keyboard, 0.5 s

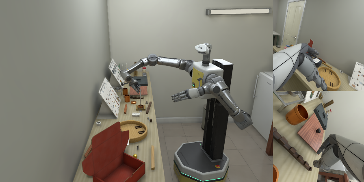R 1 875 2188, 49 87 -9, 19 0 98, 15, tips 15 28 134, 16 72 136, 7 47 80, -11 44 71. L 278 640 1482, -78 50 37, 55 28 79, 104, tips 9 10 133, 25 -112 135, 6 -113 135, -11 -113 131. Base. Camera 948, -1 37 93, 100 2 0

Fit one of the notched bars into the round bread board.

R> a21 f21 s11
